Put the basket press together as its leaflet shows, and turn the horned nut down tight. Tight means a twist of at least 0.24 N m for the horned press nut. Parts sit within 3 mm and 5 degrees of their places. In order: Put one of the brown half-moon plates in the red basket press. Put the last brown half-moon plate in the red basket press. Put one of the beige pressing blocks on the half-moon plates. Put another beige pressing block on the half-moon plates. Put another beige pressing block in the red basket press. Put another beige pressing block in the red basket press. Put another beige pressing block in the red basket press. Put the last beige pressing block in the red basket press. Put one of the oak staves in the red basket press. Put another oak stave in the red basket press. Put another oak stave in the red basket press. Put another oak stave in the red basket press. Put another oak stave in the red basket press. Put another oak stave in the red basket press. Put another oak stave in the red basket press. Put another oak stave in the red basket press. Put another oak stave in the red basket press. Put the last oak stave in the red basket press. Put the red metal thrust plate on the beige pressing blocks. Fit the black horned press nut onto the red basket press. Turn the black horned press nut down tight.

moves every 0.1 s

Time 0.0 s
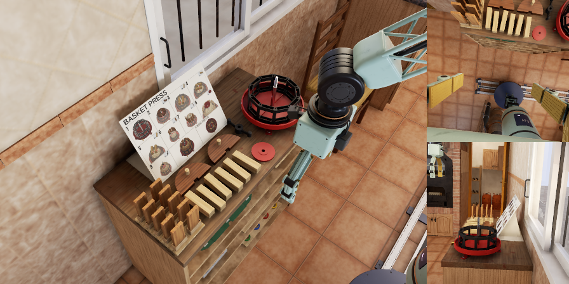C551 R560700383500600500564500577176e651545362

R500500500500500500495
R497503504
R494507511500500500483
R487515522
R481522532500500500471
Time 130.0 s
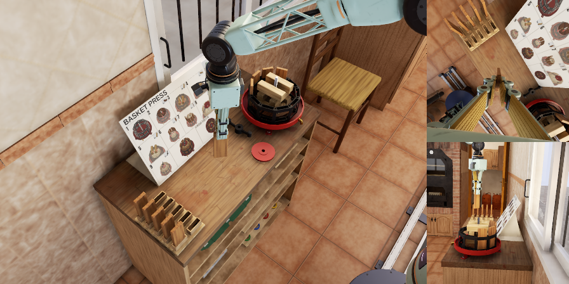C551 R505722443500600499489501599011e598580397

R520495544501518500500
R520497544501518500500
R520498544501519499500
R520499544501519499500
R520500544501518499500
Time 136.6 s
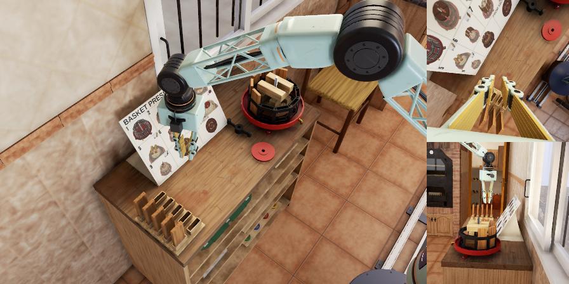C551 R473743433501600501595499469020e572606396

R466505456499513501500
R466506456499512501503
R465506456500512502500
R466507456500513502500
R466509456499513501500
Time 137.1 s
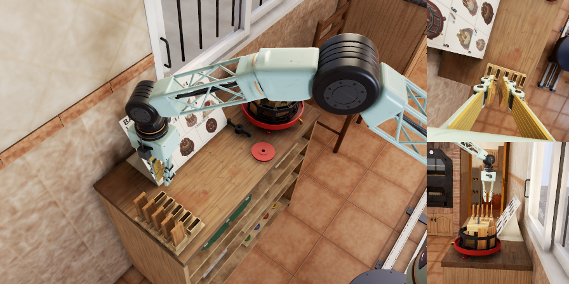C551 R455746410501600501585500448023e561617384

R468511459499511501500
R476512470499508501500
R485510480499505502500
R493507492499503502500
hold
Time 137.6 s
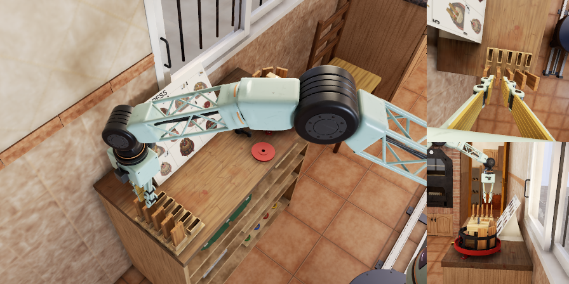C551 R444751396501600500577499436023e554628376

hold
hold
R500510500
R500519500500499500500
R500526500
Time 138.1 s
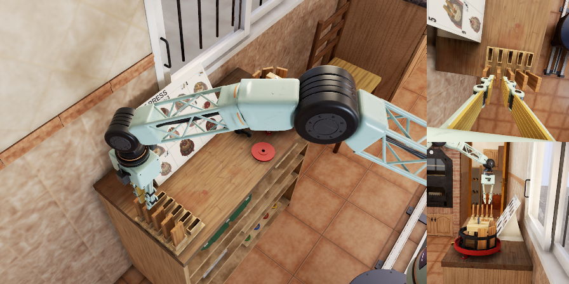C551 R444755396500600500577500437023e553629377

R500523500
R500514500
hold
hold
R500499500500500501477
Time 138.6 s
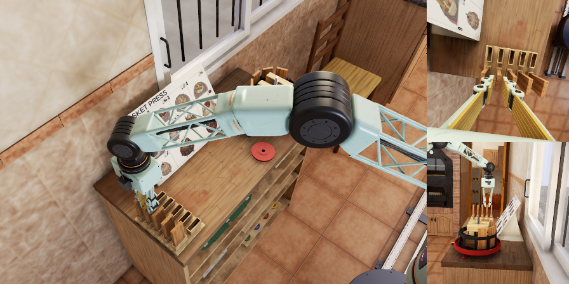C551 R444761396500600500578500437023e552632377

hold
R500500500500500500500
hold
R500500500
hold
hold
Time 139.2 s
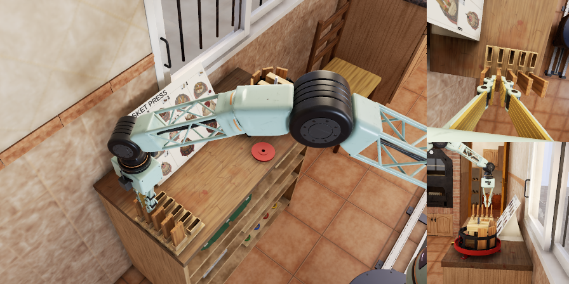C551 R444761396500600500578500437011e552632377

hold
R500491500
R500480500
R500465500
R502457502
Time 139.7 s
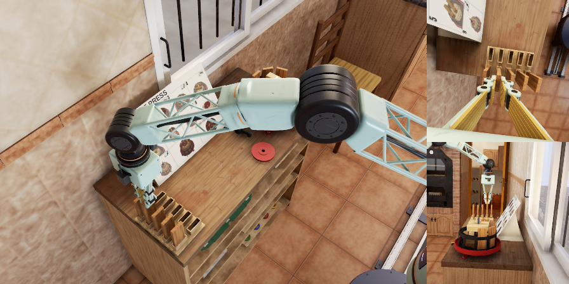C551 R444751396499600500578501437011e554628376

R509455509500498499500
R518459518500495499500
R525466528500493499500
R531470534499492499500
R533473537499492499500
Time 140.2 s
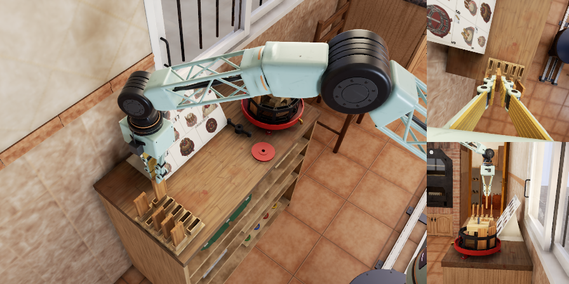C551 R456732408499600500584501446011e564611381

R534475538500492499500
R535477538501491498500
R536481539501491498500
R536484540500491498500
R536486540500491499500
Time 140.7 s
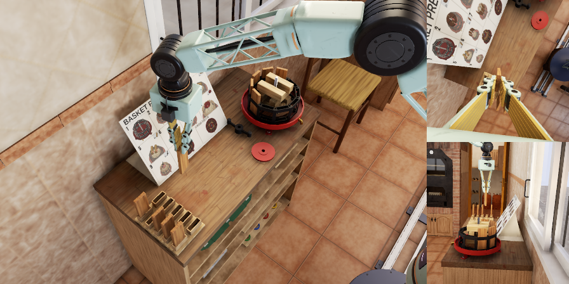C551 R475722428499600499592501460011e579596391

R536488541500491499500
R538490541501490498500
R538491541501490498500
R537491541501491499500
R537491542501491499500
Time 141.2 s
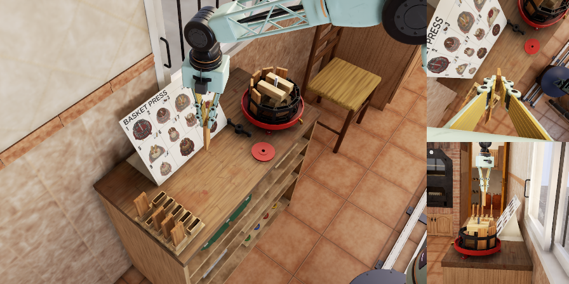C551 R494716450499600500597501477011e592587401

R538493541501490498500
R538494541501490498500
R538494541500491499500
R537494541500491499500
R537494541501490499500
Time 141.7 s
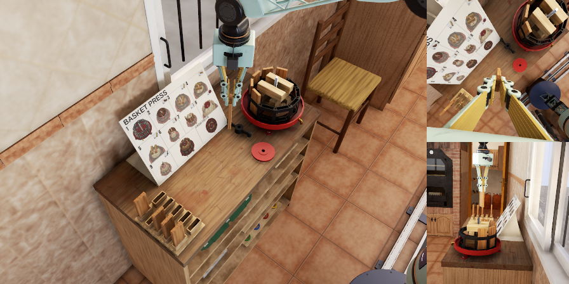C551 R514713471499600499600501494011e604581411

R537495541501490499500
R538496541501491499500
R538497542501491499500
R538496541501490499500
R537496541501490499500
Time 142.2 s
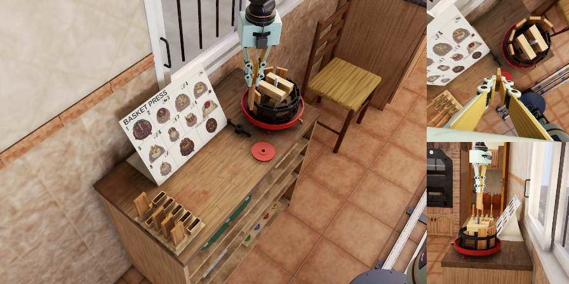C551 R534711492499600499599501513011e615579421

R538496541501491499500
R538497542501491499500
R538497542501490499500
R537497541501490499500
R538497541501491499500
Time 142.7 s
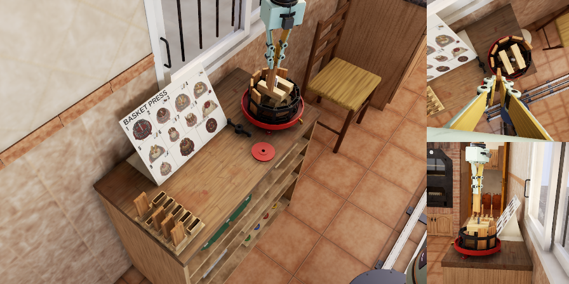C551 R554710514499600499595501530011e625579432

R538497541501491499500
R537497542501490499500
R537499541501490499500
R537503540501491499500
R535514538502492499500
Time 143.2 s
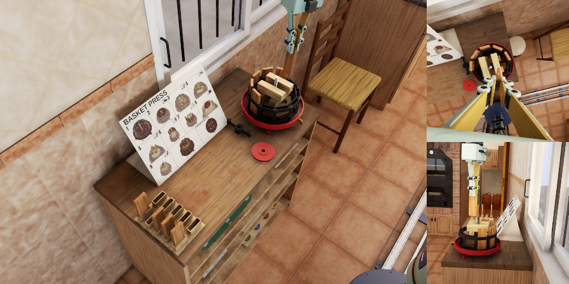C551 R574709535500600499589501546011e635582443

R530526533502492499500
R521539524501494500500
R513545515501497500500
R506540507
R502528501
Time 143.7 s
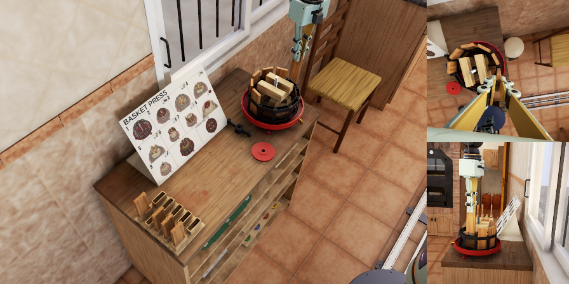C551 R583729545500600499585501552011e637590455

R500513499
R499504499
hold
hold
R499502500500499499500
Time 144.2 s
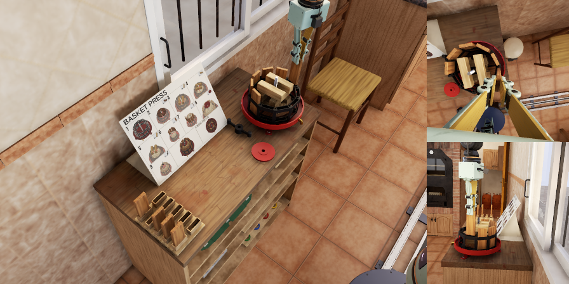C551 R583731545500600500585500552011e636591455

R499503500
R499506500
R500509500
R500517500
R500524500
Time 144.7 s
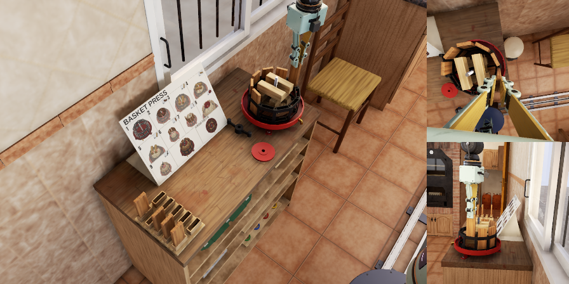C551 R582737545501600500585499553011e635593456

R500532500
R500534500
R500529500
R500521500
R501514500
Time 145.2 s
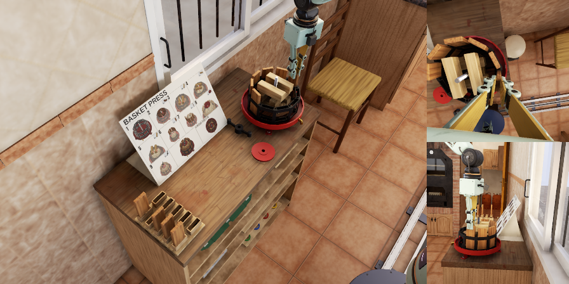C551 R582751545501600500585499553011e632600461

R500512500
R500507500
hold
hold
R500500500500500500510
R500500500500500500506
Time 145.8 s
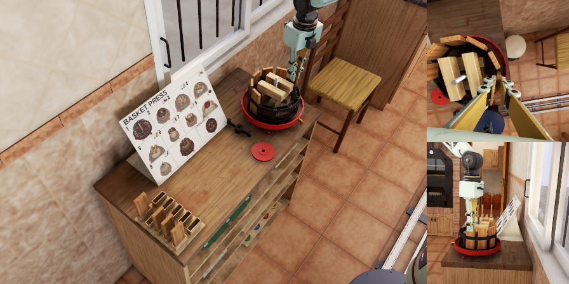C551 R582753545501600500585499553011e631601462

hold
hold
R500495500
R500486500
R499474499
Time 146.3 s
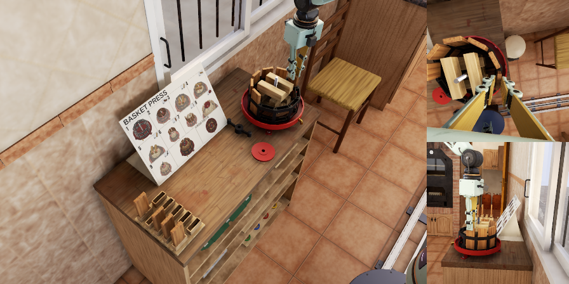C551 R582750545501600500585499553017e632600461

R498466497
R490466490500503500500
R478471478499506500500
R467481468499508500500
R461489462500509499500
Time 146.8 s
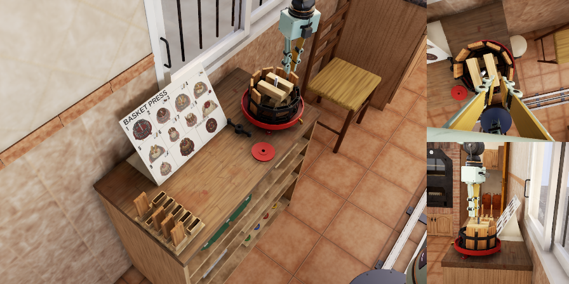C551 R572735535500600500589500545017e631591452

R459495460500509500500
R458499459499509500500
R460501459499510500500
R459503459499510500500
R459503459499510501500
